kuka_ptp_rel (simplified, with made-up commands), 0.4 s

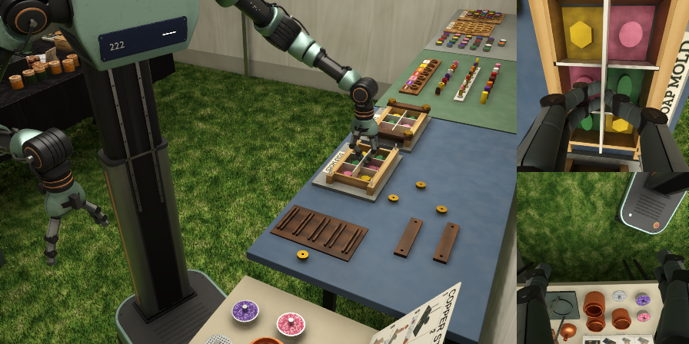R joints -28 33 132 29 -98 -91, 269 -309 192, 0 0 -100, -38 92 0, 126, tips 0 -75 146, 12 74 147, -12 74 147. L joints -12 50 65 57 -58 -1, 328 612 62, 9 3 -100, -94 -33 -10, 0, tips 0 8 144, 12 -7 146, -12 -6 146. Torso joints 931. Base. Camera 1168 -459 881, -67 50 -55, 62 79 -4

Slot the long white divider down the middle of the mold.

L: PTP_REL {A1 0.58, A2 -0.69, A3 -0.86, A4 -0.53, A5 0.18, A6 -0.54}
